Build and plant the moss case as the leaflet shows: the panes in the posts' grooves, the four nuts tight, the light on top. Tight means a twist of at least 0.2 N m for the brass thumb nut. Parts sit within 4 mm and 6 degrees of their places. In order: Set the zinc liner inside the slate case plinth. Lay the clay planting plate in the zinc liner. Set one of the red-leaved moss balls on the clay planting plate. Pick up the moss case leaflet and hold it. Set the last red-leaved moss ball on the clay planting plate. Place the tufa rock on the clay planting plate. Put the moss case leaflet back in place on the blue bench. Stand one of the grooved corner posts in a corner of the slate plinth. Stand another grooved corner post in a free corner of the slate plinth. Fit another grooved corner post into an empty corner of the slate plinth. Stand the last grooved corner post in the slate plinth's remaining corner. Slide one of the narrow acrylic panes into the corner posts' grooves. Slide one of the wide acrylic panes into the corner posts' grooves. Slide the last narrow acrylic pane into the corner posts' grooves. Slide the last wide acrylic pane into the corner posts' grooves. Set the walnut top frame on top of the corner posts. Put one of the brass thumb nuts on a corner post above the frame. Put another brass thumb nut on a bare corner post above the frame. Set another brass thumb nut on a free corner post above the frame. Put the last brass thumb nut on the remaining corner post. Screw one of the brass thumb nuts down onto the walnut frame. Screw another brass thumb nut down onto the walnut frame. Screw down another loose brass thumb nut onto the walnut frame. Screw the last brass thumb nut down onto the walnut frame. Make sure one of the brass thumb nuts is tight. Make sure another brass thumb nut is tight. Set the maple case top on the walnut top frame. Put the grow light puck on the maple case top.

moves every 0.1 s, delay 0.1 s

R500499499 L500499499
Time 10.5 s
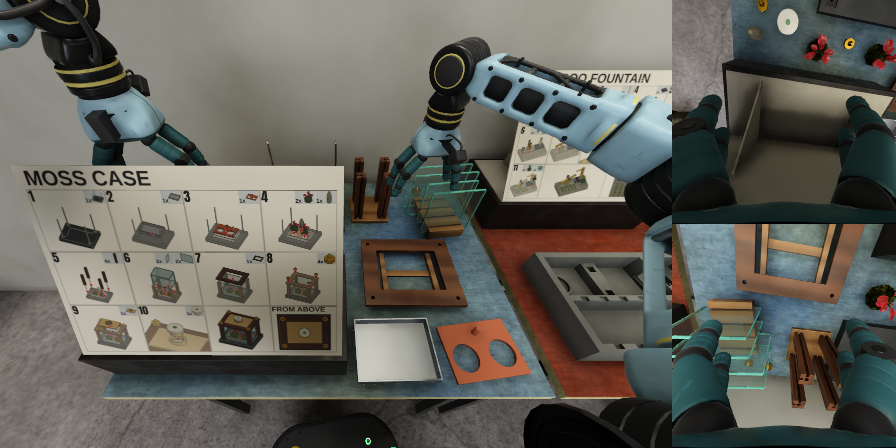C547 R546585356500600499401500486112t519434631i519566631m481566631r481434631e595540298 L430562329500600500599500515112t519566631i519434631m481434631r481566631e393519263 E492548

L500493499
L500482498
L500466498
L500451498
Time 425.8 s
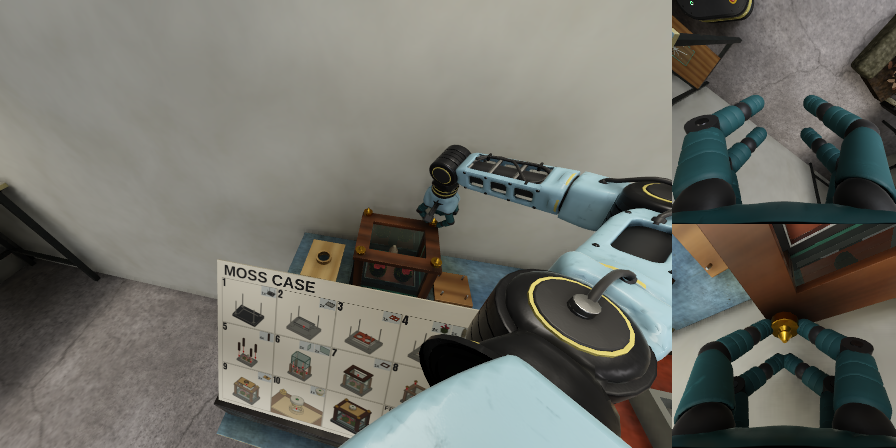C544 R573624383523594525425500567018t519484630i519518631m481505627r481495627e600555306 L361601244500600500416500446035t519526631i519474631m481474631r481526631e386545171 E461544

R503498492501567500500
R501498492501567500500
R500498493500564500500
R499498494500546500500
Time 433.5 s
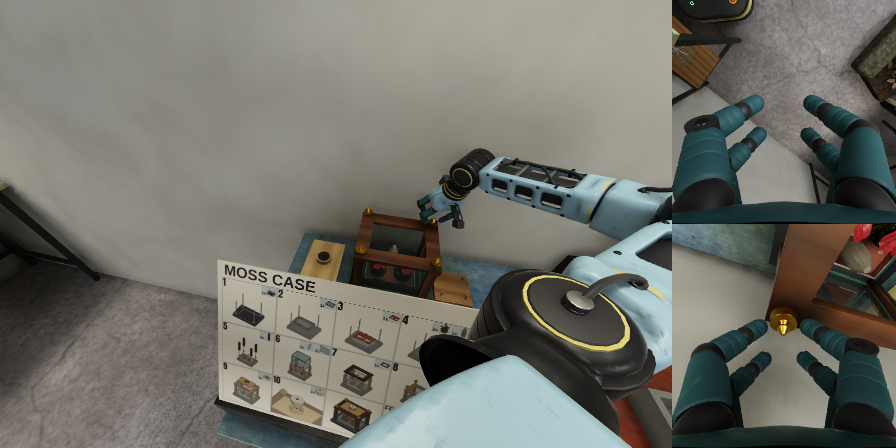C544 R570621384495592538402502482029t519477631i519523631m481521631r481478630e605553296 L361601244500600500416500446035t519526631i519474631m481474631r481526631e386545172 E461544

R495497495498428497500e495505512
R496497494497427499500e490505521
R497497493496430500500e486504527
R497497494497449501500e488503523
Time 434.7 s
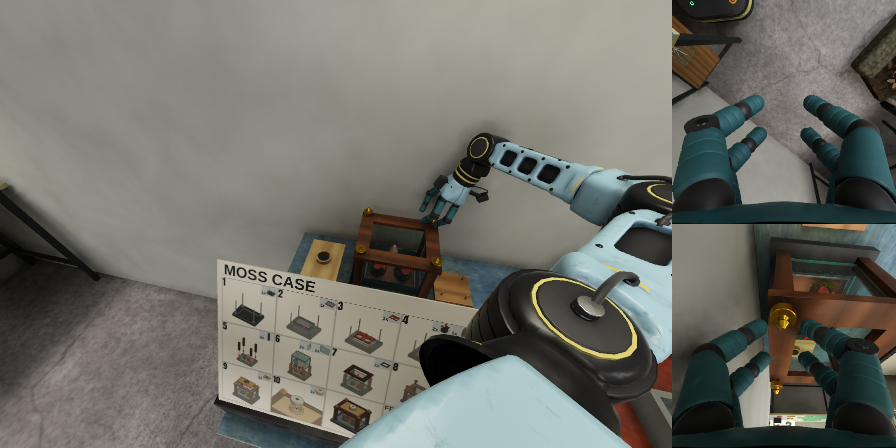C544 R566620381466594505486500401028t519478631i519522631m481522631r481479631e601555304 L361601244500600500416500446035t519526631i519474631m481474631r481526631e386545171 E461544

R500500500500513500500t500504500i500495500m500496500r500504500
R501500501500521500500t500504500i500495500m500496500
R501501502501530500500t500504500i500495500m500496500r500504500
R503504503501543500500t500504500i500495500m500496500r500504500
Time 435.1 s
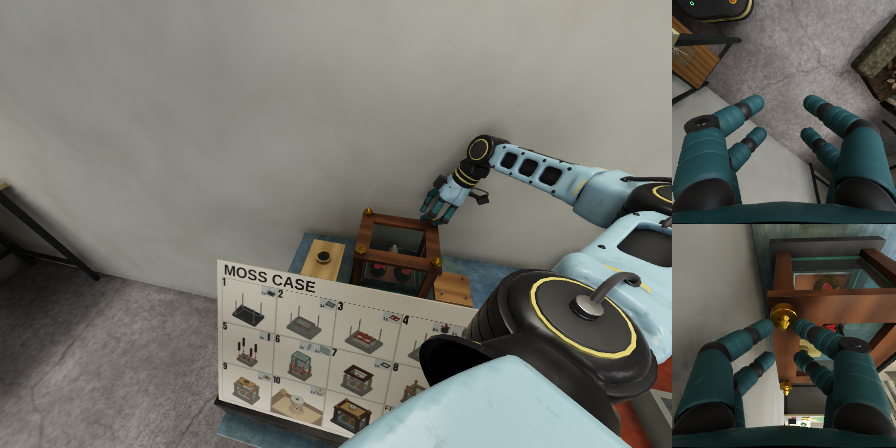C544 R566620382467594509473500404016t519483631i519516631m481517631r481483631e602555303 L361601244500600500416500446035t519526631i519474631m481474631r481526631e386545171 E461544

R504506503501554500500t500504500i500495500m500496500e508497486
R505508504500561501500t500504500i500499500m500496500r500504500e506497489
R506510504500565501500t500499500i500501500m500496500e503498494
R507511504500566501500m500496500r500504500
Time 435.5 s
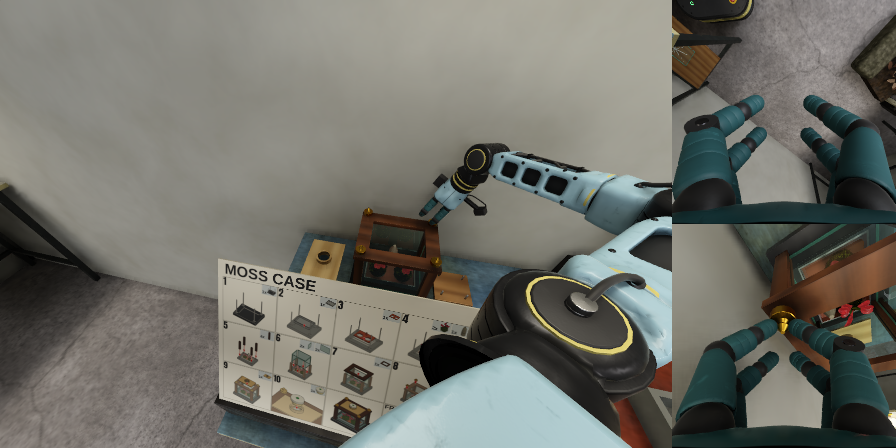C544 R568621384478594525427501432009t519486631i519512631m481513631r481487631e605554300 L361601244500600500416500446035t519526631i519474631m481474631r481526631e386545172 E461544

R508511503501566501500m500496500r500504500
R508511502501566501500i500502501m500496500
R509511500501566501500t501499500m500496500r500504500
R509511499501567501500i500503501m500496500
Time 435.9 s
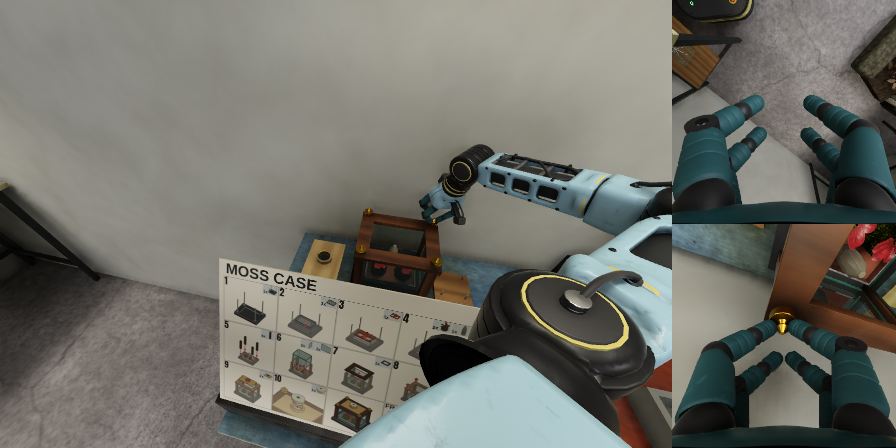C544 R570621385500594534400501498010t518486630i519512630m481508631r481491631e604553301 L361601245500600500416500446035t519526631i519474631m481474631r481526631e387545173 E461544

R509510497500567500500t501498501m500499500
R508510496500567500500t501507498i500489496m500487493r500513494
R507510495500567500500t501516493i500475488m500474483r500526484
R506510494500567500500t501523488i500466478m500466473r500533474
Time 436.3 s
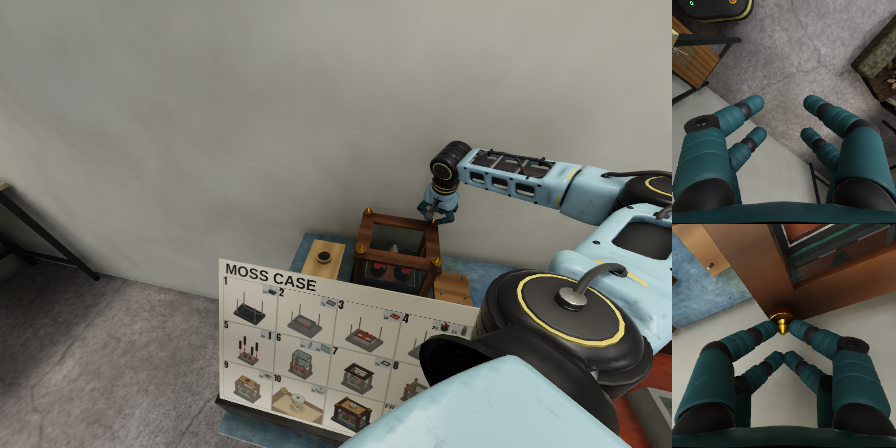C544 R573621384522594525425500567010t518487629i519513629m481506631r481494631e600553307 L361601245500600500416500446035t519526631i519474631m481474631r481526631e387545173 E461544

R505510493500567499500m500467475r500532475
R504510492500567499500
R502510492500563499500
R502510494499546499500
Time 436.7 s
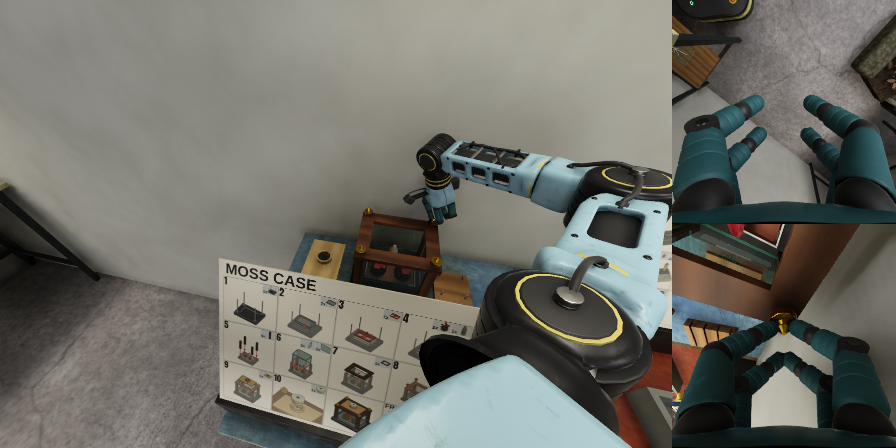C544 R574621382533594504491499600010t518487629i519513629m481505630r481495630e594555316 L361601245500600501416500446035t519526631i519474631m481474631r481526631e387545173 E461544

hold
R502509498
hold
hold
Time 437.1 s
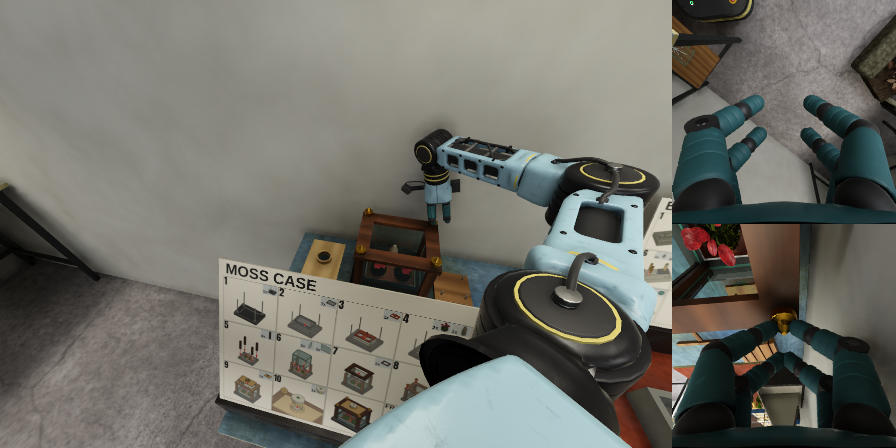C544 R574621380532594491530499595010t518487629i519513629m481505630r481495630e591556319 L361601245500600500416500446035t519526631i519474631m481474631r481526631e387545173 E461544

hold
R502506499499498499500t501520490i500469481m500471479r500528479
R503502499500495498500t501509496i500483492m500488491r500512491
R503498500500490498500t501496501i500502500m500509500r500491500
R503495500500483498500t500491502i500509502m500517502r500483502
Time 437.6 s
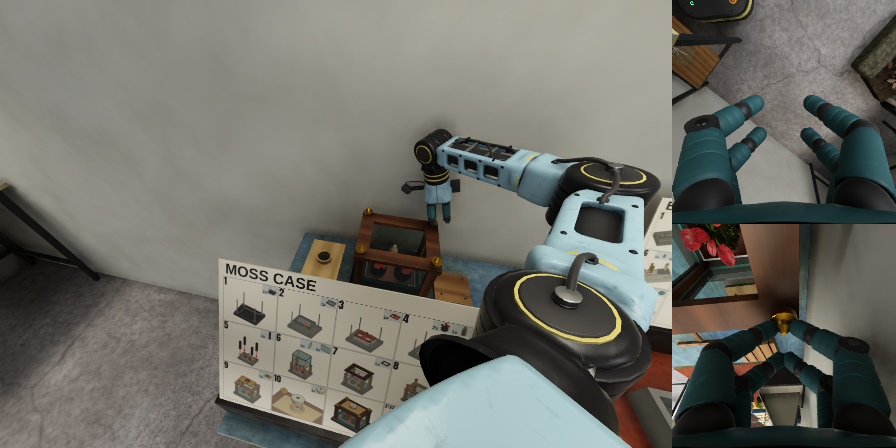C544 R574621380532594492530498596010t518487629i519513629m481505630r481495629e591556318 L361601244500600500416500446035t519526631i519474631m481474631r481526631e387545172 E461544

R502494502501466498500t500490502i500511502m500516502
R501495503502449498500t500491502i500509502
R499497504502436497500t500497500i500504500
R497498505502431496500t500501500i500501500r500498500
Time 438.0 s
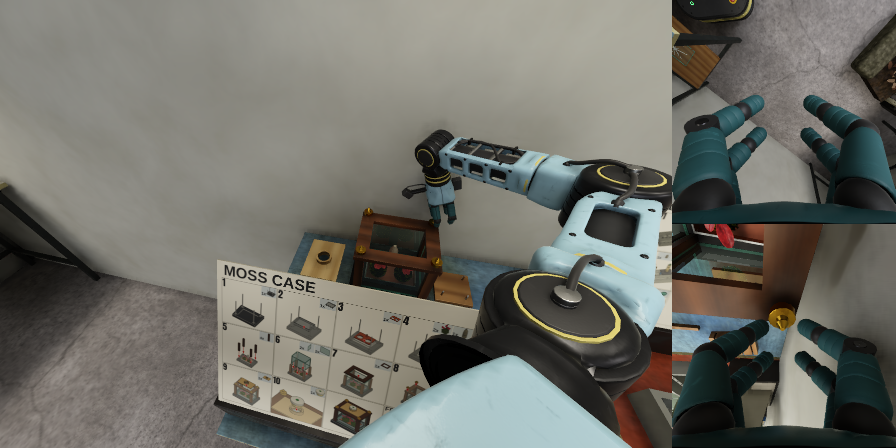C544 R575620380535594504498497600028t519477631i519522631m481520631r481480631e595554313 L361601244500600500416500446035t519526631i519474631m481474631r481526631e386545171 E461544

R496499505501430496500t500501500
R495499505500431496500t500501500e518493472
R494499503500431496500e516494472
R493499502500431496500e514496474
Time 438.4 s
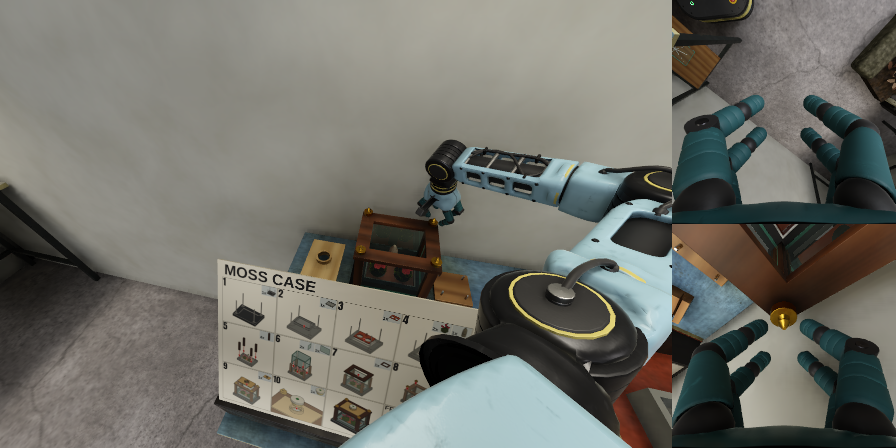C544 R573620383525592529429497570029t519478631i519523631m481522631r481478631e601551305 L361601244500600500416500446035t519526631i519474631m481474631r481526631e386545172 E461544

R493499500500431496500
R493499499499431496500
R494500498499431496500
R494500498499430496500
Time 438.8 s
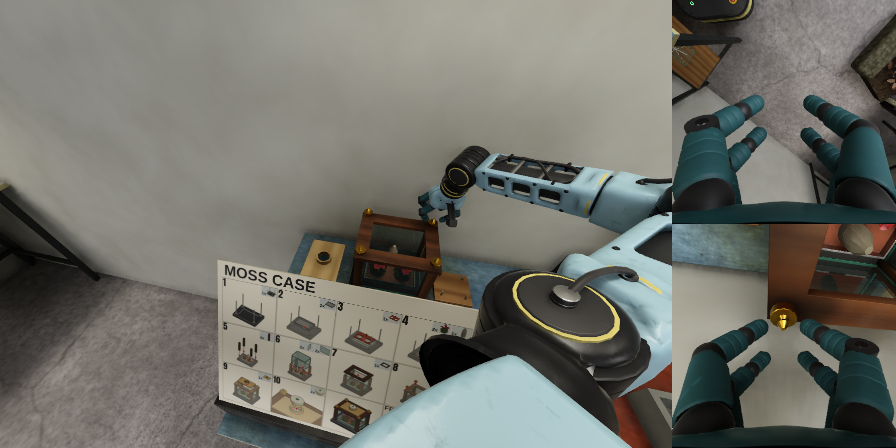C544 R570620384501592539400501500029t519478631i519523631m481522631r481478631e605550297 L361601244500600500416500446035t519526631i519474631m481474631r481526631e386545172 E461544

R494500497498430497500e499507503
R495500495498429498500e496511510
R495499494497428499500
R497499493496430500500
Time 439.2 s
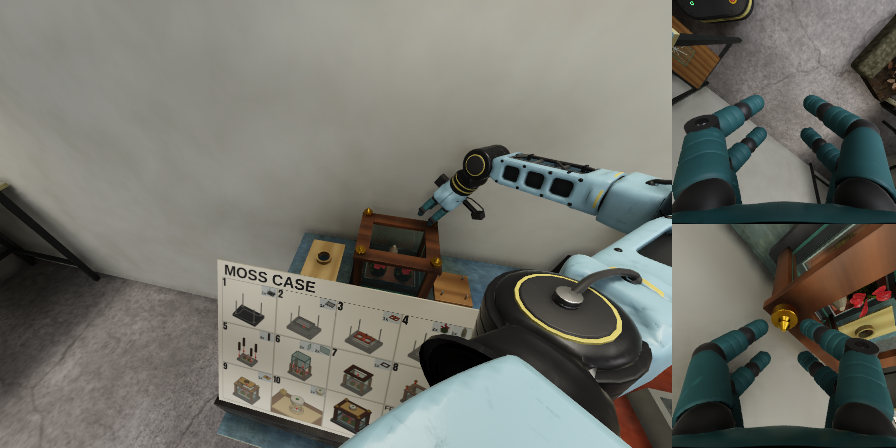C544 R568620383478593528429503430029t519478631i519523631m481522631r481478631e605551298 L361601244500600500416500446035t519526631i519474631m481474631r481526631e386545172 E461544

R497499495497449500500
R498499496498471501500
hold
hold
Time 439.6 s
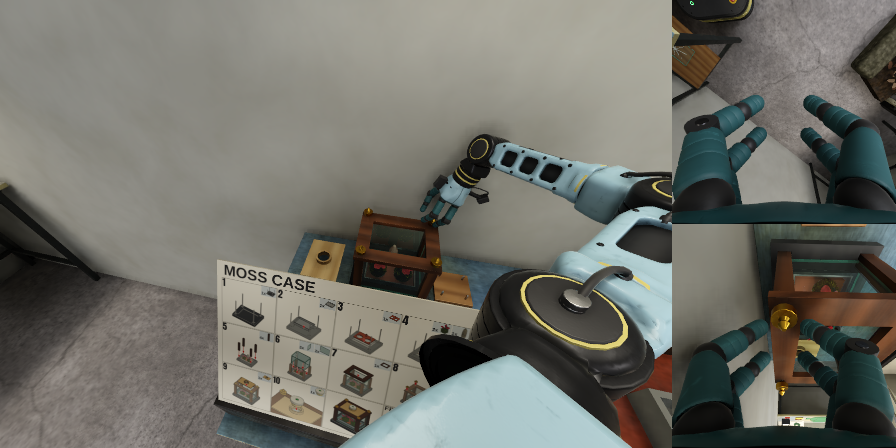C544 R566620381466594506483500401029t519478631i519523631m481522631r481478631e601553304 L361601244500600500416500446035t519526631i519474631m481474631r481526631e386545171 E461544

hold
hold
R501500500501501499500t500505500i500495500m500495500r500505500
R501500500500502499500
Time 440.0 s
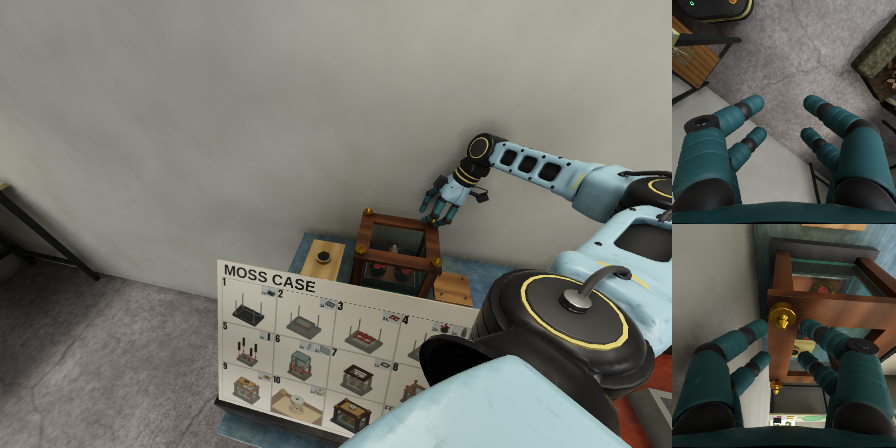C544 R566620381466594505486500401029t519478631i519523631m481522631r481478631e601554305 L361601244500600500416500446035t519526631i519474631m481474631r481526631e386545172 E461544

R501500499500503500500t500505500i500495500r500505500
R500500499500503500500t500505500i500495500m500495500r500505500
R500500499500503500500t500505500i500495500m500495500r500505500
R500502499500503500500t500505500i500495500r500505500
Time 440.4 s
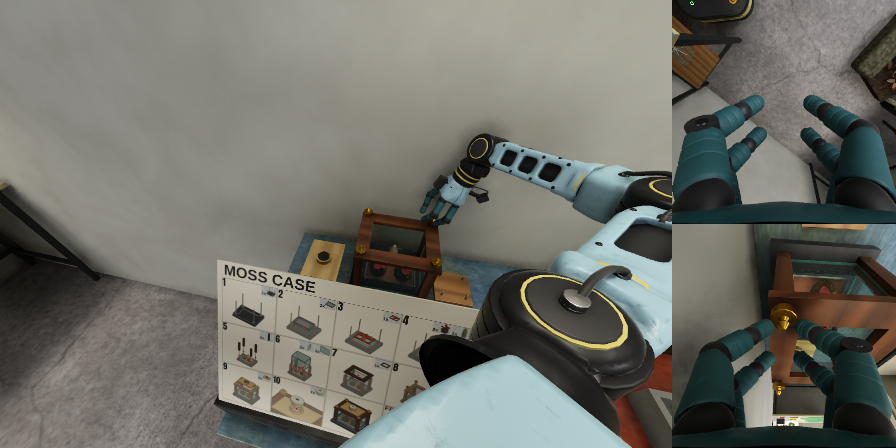C544 R567620381466594506483500401017t519484631i519517631m481517631r481483631e601553304 L361601244500600500416500446035t519526631i519474631m481474631r481526631e386545171 E461544

R500504499500503500500t500505500i500495500m500495500r500505500
R500506499500503500500t500501500i500495500m500495500r500505500
R500508499500504500500i500499500m500495500r500505500
R501511499500506500500m500495500r500505500
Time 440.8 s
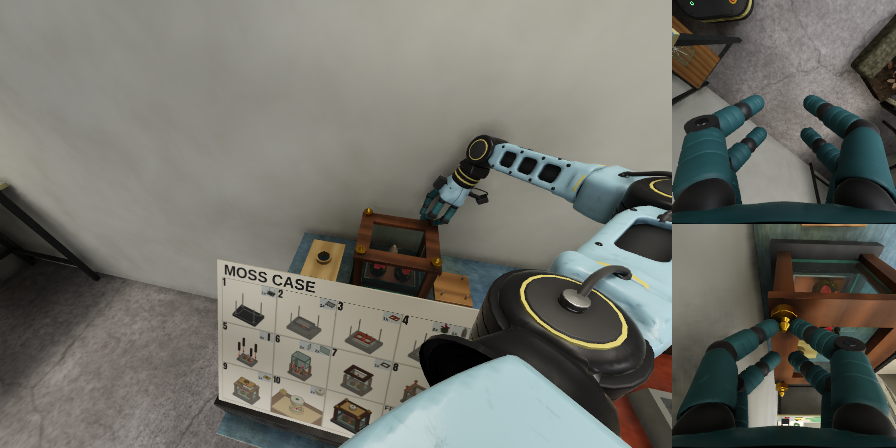C544 R566621381467594507480500402009t518487632i519513631m481511631r481489631e601553304 L361601244500600500416500446035t519526631i519474631m481474631r481526631e386545172 E461544

R501511500500509500500i500501500m500495500r500505500
R501511501500513500500t500501500i500500501m500497500r500502500
R502511502499521501500t501511496i500486495m500487494r500514493
R502511503499530501500t501520490i500473485m500474483r500527482
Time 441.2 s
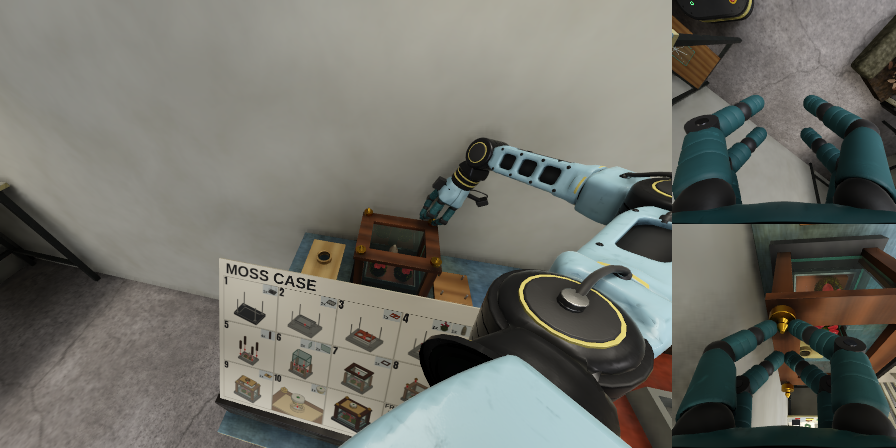C544 R567621383468594511471501404009t518486631i519512630m481507631r481493632e602553305 L361601245500600501416500446035t519526631i519474631m481474631r481526631e387545173 E461544

R503511504499536502500t501527485i500464476m500467474r500534473
R503511504500539502500
R504511504500540502500
R504511503500540501500i500465476e503497494
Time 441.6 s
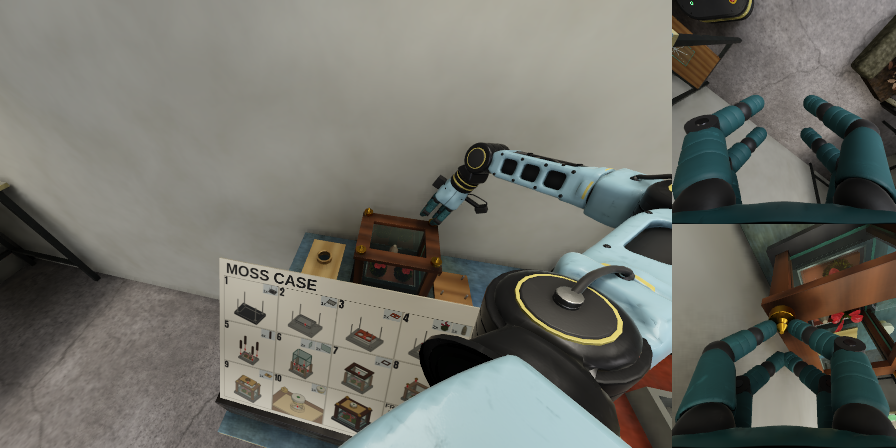C544 R568621384474594521440501420009t518486631i519511630m481505630r481495630e604552302 L361601245500600501416500446035t519526631i519474631m481474631r481526631e387545173 E461544

R505511503500540501500e502499496
R505511503500540501500
R506510502500540502500
R506510502500540502500
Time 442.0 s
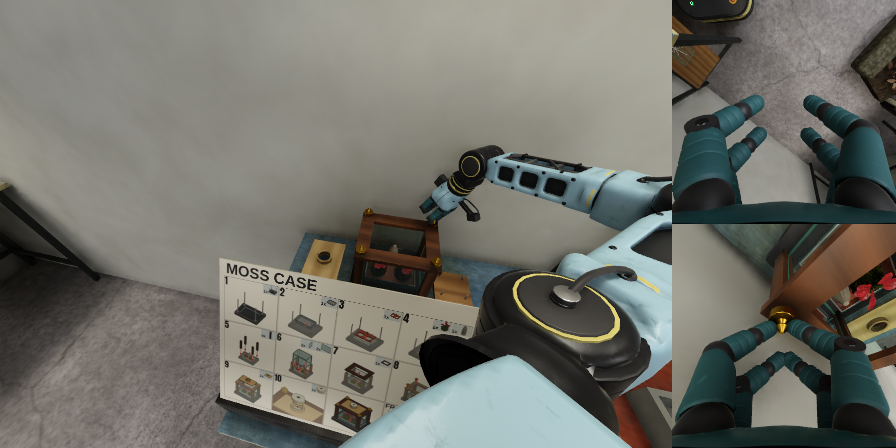C544 R569621385485594531411501454009t517486631i519511630m481505630r481495630e605551300 L361601245500600500416500446035t519526631i519474631m481474631r481526631e387545173 E461544

R506510501500540501500
R506510501500541501500
R506510500500541501500
R507510500501540501500
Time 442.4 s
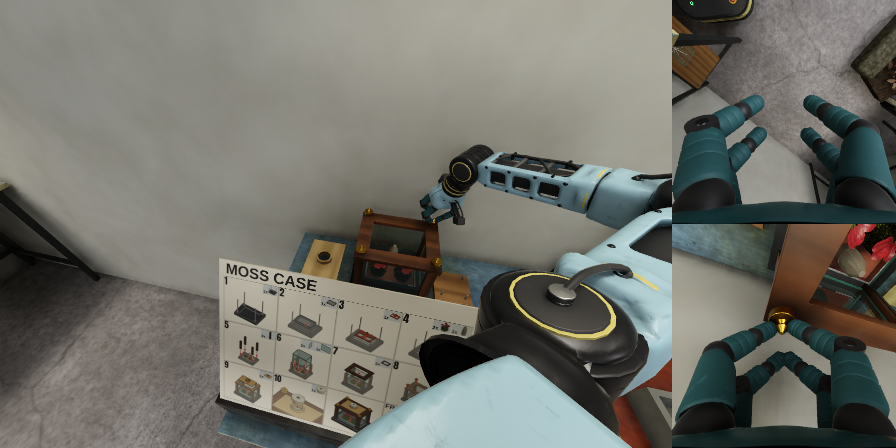C544 R570621385499594534400500496009t516486631i519511630m481505630r481495630e604550301 L361601245500600500416500446035t519526631i519474631m481474631r481526631e387545173 E461544

R506510499501533500500
R505510499500525500500
R505510500500519500500
R505510500500516500500
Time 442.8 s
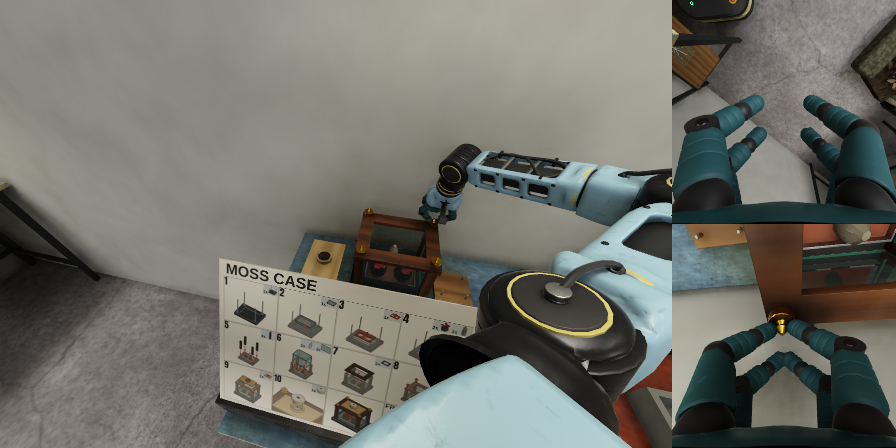C544 R572621385511594533405500533009t515486631i519511630m481505630r481495630e603550303 L361601245500600500416500446035t519526631i519474631m481474631r481526631e387545173 E461544

R502501502500496500500
hold
hold
hold
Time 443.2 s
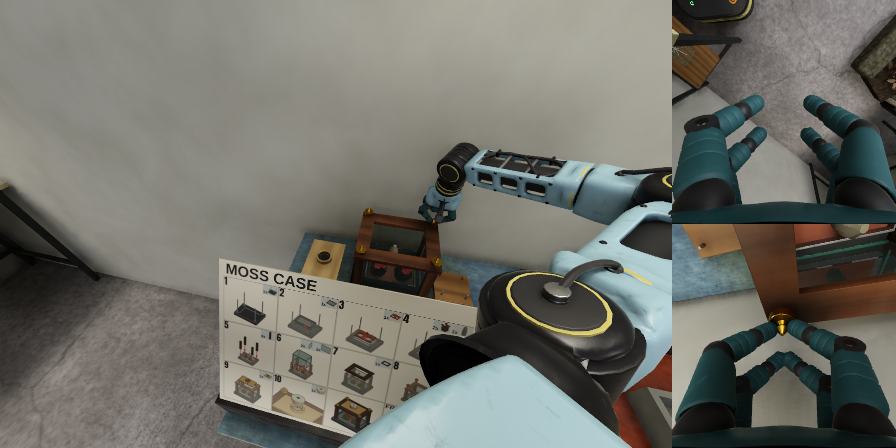C544 R572621384512594531407500536009t516486631i519511630m481505630r481495630e603550303 L361601244500600500416500446035t519526631i519474631m481474631r481526631e387545172 E461544

hold
R503504502501501499500
R504506502501502499500
R504509502501504499500
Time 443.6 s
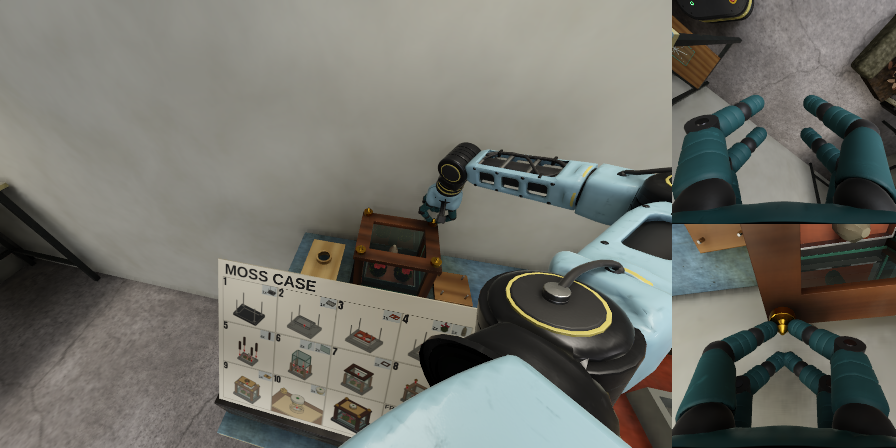C544 R571621385511594532406500534009t517487631i519511630m481505630r481495630e602550303 L361601244500600500416500446035t519526631i519474631m481474631r481526631e386545172 E461544

R504512503501506500500
R505513503501508500500
R505513503500508500500
R505513503500508499500
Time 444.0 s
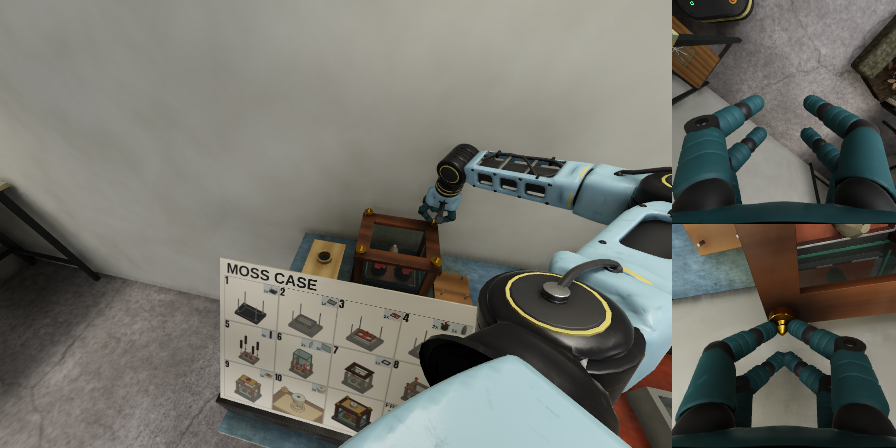C544 R572621385513594533408499538008t516486631i519511630m481505630r481495630e603550305 L361601245500600501416500446035t519526631i519474631m481474631r481526631e387545173 E461544

R505513503500507499500
hold
hold
hold
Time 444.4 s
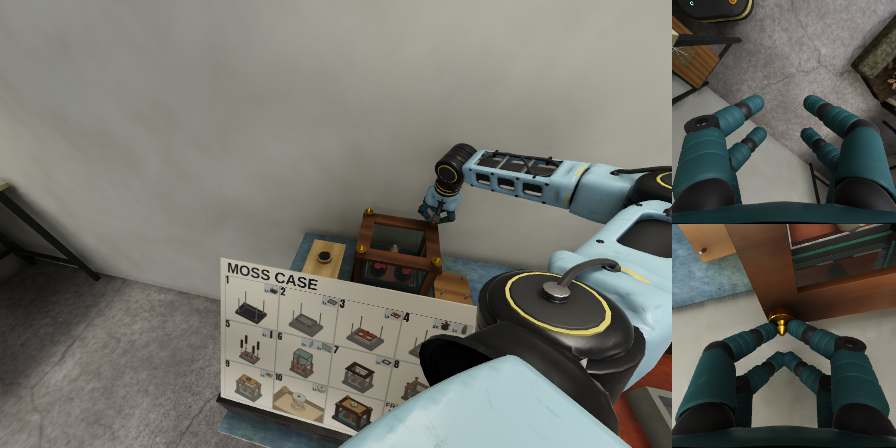C544 R572622385515594531410499544008t515486631i519511629m481505630r481495630e602550306 L362601245500600501416500446035t519526631i519474631m481474631r481526631e387545174 E461544

hold
R505513503500507499500
R505513503500512499500
R506512502500519499500
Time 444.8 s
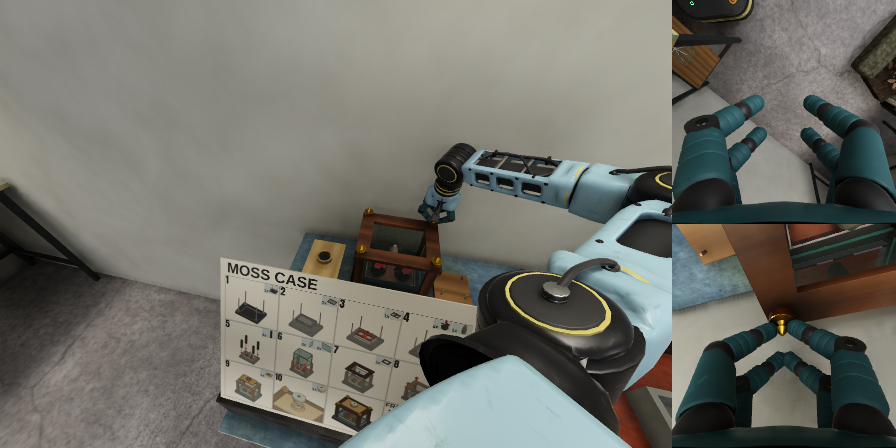C544 R572621386516594531412499547008t515487631i519511629m481505630r481495630e602551306 L362601245500600501416500446035t519526631i519474631m481474631r481526631e387545174 E461544

R506512502500522499500
R506512501500522499500
R506512501501519499500
hold
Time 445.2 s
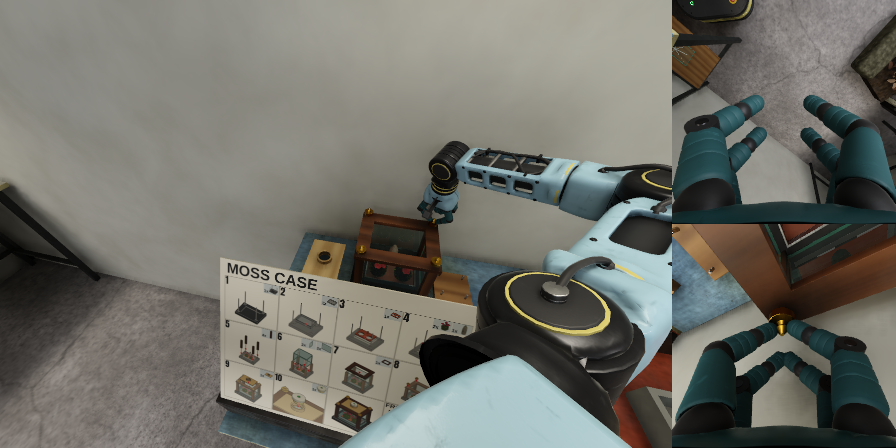C544 R573622385522594526424499565008t515487630i519510629m481505630r481495630e601551308 L362601245500600501416500446035t519526631i519474631m481474631r481526631e387545173 E461544

R505512501501507499500
hold
hold
hold
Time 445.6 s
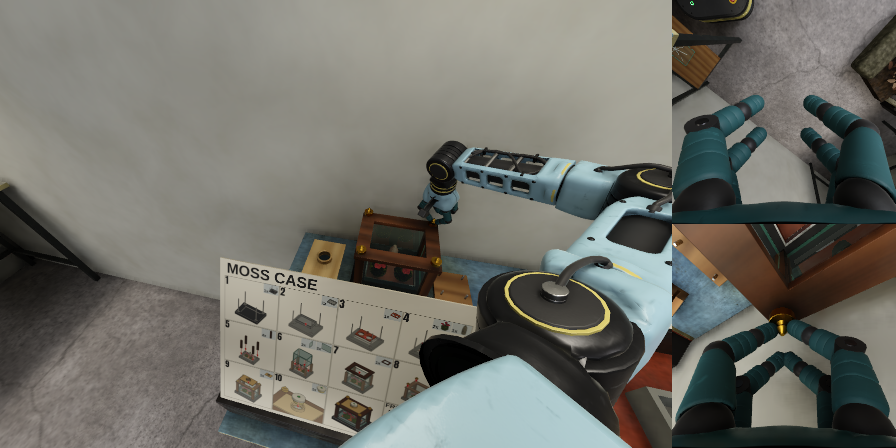C544 R573622385524594525429499571008t515487630i519511629m481505630r481495630e600552309 L361601245500600501416500446035t519526631i519474631m481474631r481526631e387545173 E461544

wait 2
R505512502500508499500
R505512501500515499500
R506512500500524499500
R506512500500528500500
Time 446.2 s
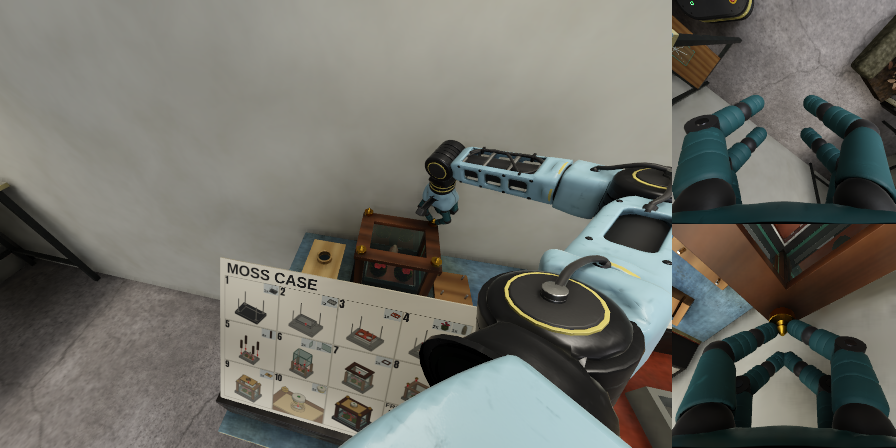C544 R574622385526594523436499577007t515487630i519510629m481505630r481495630e600552310 L361601245500600501416500446035t519526631i519474631m481474631r481526631e387545173 E461544

R506512499500528500500
R506512499500525499500
R506512500500517499500
hold
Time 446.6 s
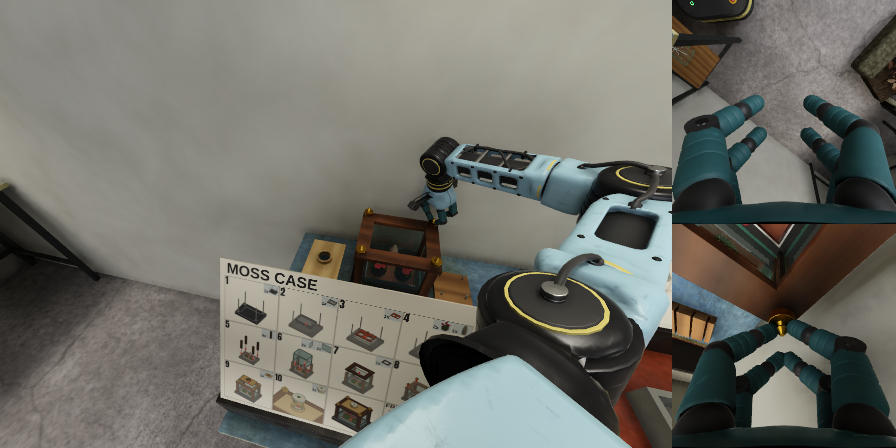C544 R574622384530594515459499591008t515487630i519510629m481505630r481495630e598553313 L361601245500600501416500446035t519526631i519474631m481474631r481526631e387545173 E461544

hold
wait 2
R505507501t503524487i500469481m500472479r500529478
R505501501t504512494i500484492m500487491r500513490
R505497500t504499499i500502500m500507499r500493499
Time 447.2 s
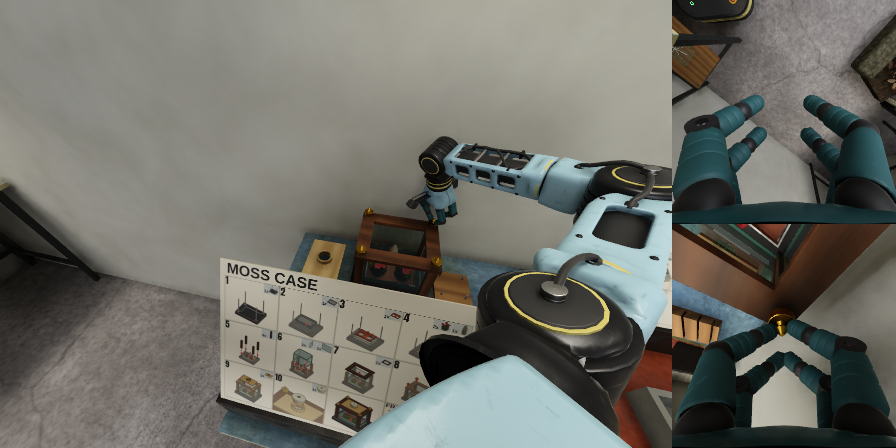C544 R574622384531594514463498593008t514487630i519510629m481505630r481495630e597553313 L361601245500600501416500446035t519526631i519474631m481474631r481526631e387545173 E461544

R505493500t504493501i500510502m500515501r500485501
R502489499500502499500t502492501i500511502r500486502
R500486498
R499488498t500498500i500503501m500504501
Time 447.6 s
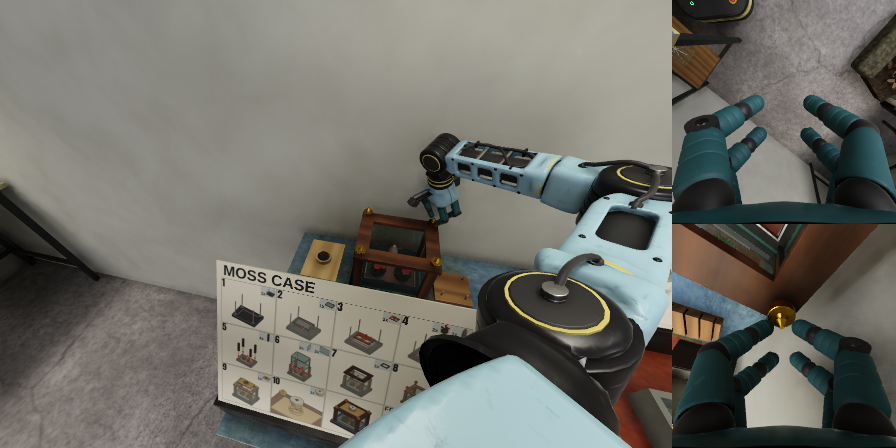C544 R574620382532594513464499593020t519481631i519517630m481516630r481485630e596553311 L361601244500600500416500446035t519526631i519474631m481474631r481526631e386545171 E461544

hold
Rt500501500
hold
R501500499
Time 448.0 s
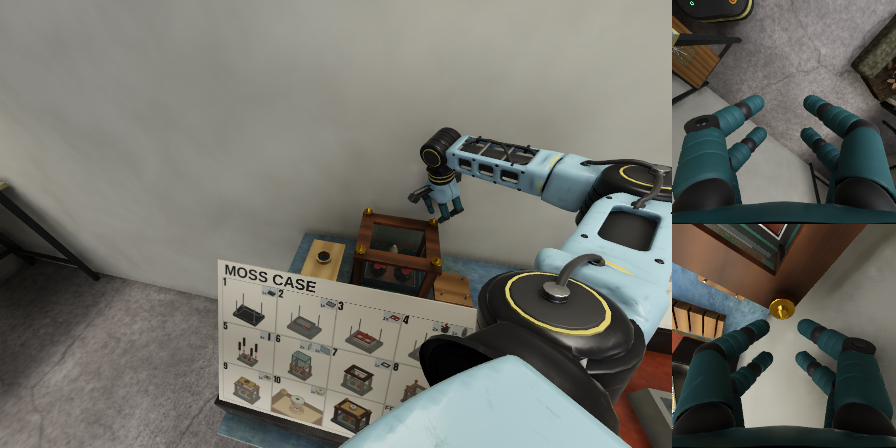C544 R574617382532594512465500594025t519479631i519520631m481520631r481480631e597553311 L361601244500600500416500446035t519526631i519474631m481474631r481526631e386545171 E461544

hold
R500493498500499500500t500495500i500505500m500505500r500495500
R500481498500498500500
R498471493500487501500
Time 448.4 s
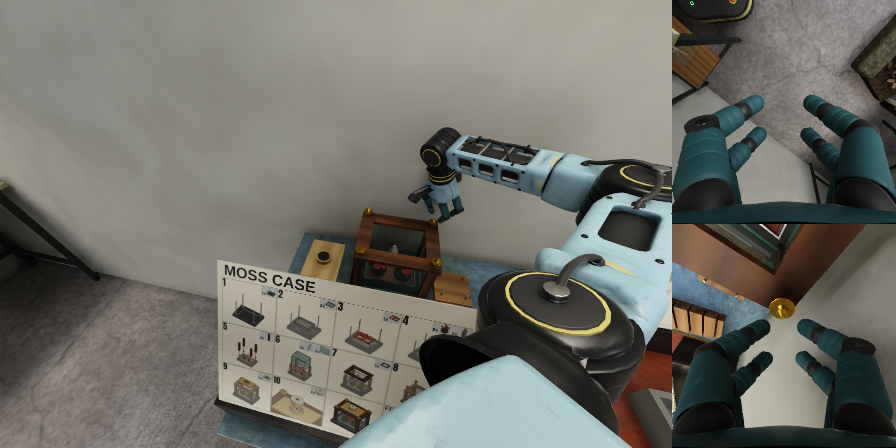C544 R574617382532594512465500594026t519479631i519521631m481521631r481479631e597553311 L361601244500600500416500446035t519526631i519474631m481474631r481526631e386545171 E461544

R495467484498470503500e517493475
R492472475497452504500r500499500e523494463
R491482469495440505500
R489492467493433504500
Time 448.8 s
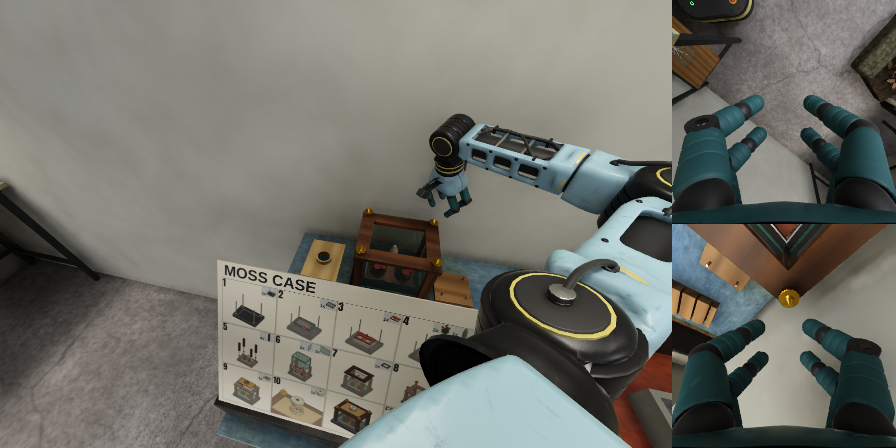C544 R573607379526595519442500581034t519475631i519525631m481525631r481475631e601550304 L361601244500600500416500446035t519526631i519474631m481474631r481526631e386545171 E461544

R489498467492431503500
R487500468492430502500
R487500469491429501500e509501475
R487500468491429499500
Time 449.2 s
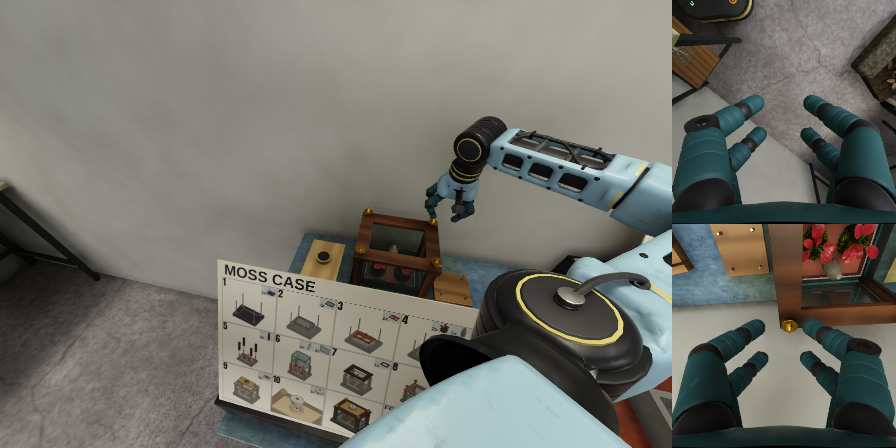C544 R569606369505597523402501519034t519475631i519525631m481525631r481475631e607549292 L361601244500600500416500446035t519526631i519474631m481474631r481526631e386545172 E461544

R487500468492429498500
R487502468492430496500
R487503468493430495500e501501497
R487505469494430493500e500502501
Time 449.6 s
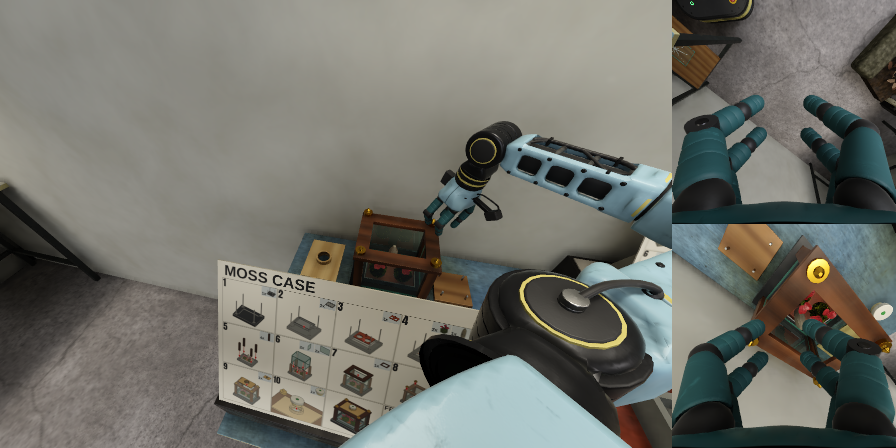C544 R564606359492599513418501443034t519475631i519525631m481525631r481475631e608549287 L361601244500600500416500446035t519526631i519474631m481474631r481526631e386545172 E461544

R486507469496429492500e500502501
R487514470497432492500
R488525471498437493500
R491533477499451494500
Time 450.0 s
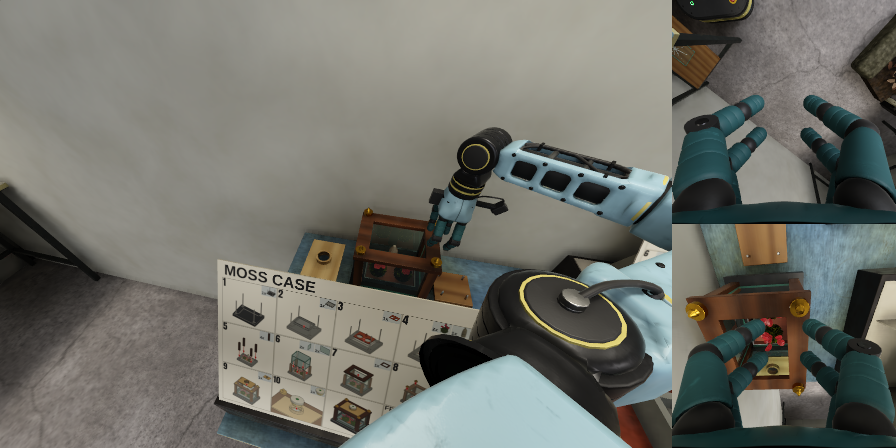C544 R559608349495600502482501402034t519475631i519525631m481525631r481475631e609549287 L361601244500600500416500446035t519526631i519474631m481474631r481526631e386545172 E461544

R494536485500469497500
R497533492
R499528496500495500500
R500520498
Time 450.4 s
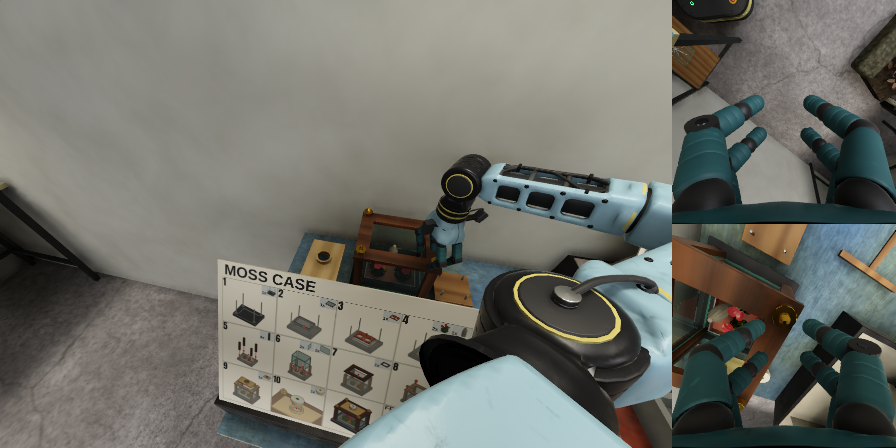C544 R557619343500600500525500403034t519475631i519525631m481525631r481475631e608548288 L361601244500600500416500446035t519526631i519474631m481474631r481526631e386545172 E461544

R501512499
hold
hold
hold
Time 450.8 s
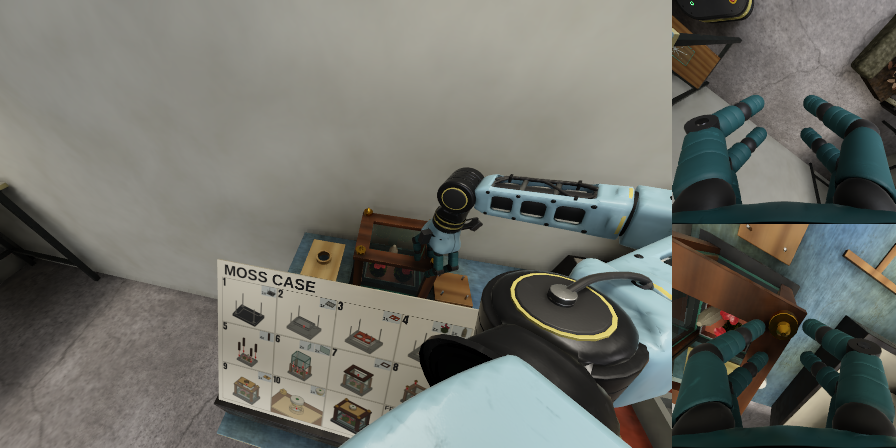C544 R557624343500600500526500404034t519475631i519525631m481525631r481475631e608548289 L361601244500600500416500446035t519526631i519474631m481474631r481526631e386545172 E461544

hold
R501499500500502500500t500511500i500488500m500488500r500512500
R501498501500504500500t500512500
R500498501500508500500t500502500i500495499m500496499r500504499e501504500
R500499502500513500500t500509496i500484493m500486494r500513494
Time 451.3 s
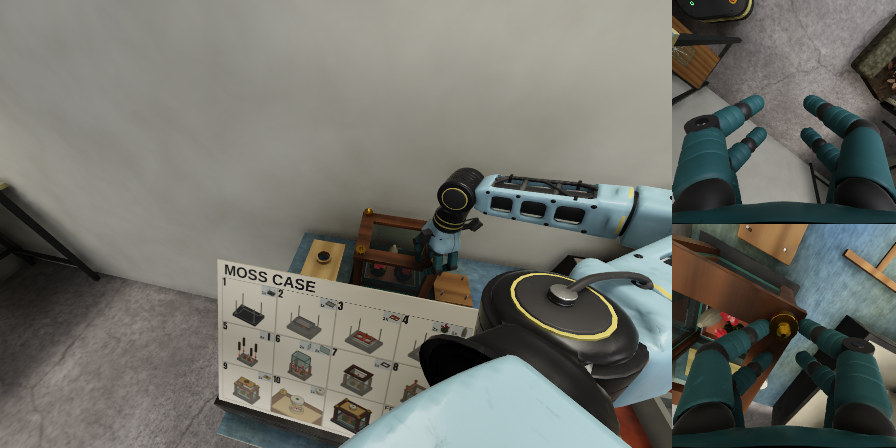C544 R557624343500600500525500403022t519482631i519519632m481517631r481483631e608548289 L361601244500600500416500446035t519526631i519474631m481474631r481526631e386545172 E461544

R500499503500521500500t500518491i500470484m500474486r500525486
R501499504500530500500t500524488i500462477m500468480r500532481
R501499507500546500500m500478485r500522485
R503499509500560500500t500524488i500461476m500477485r500523485e498503506
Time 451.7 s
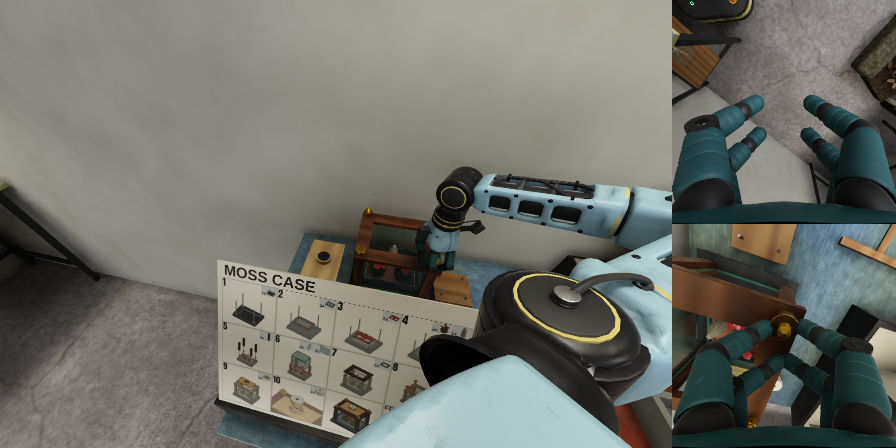C544 R557624344500600500505500400019t518483630i519518631m481505626r481495626e607549290 L361601244500600500416500446035t519526631i519474631m481474631r481526631e386545172 E461544

R505499510500570500500e499504505
R507499509500575500500e500504502
R510499508501577500500e500501500
R511499506501577500500e500501499
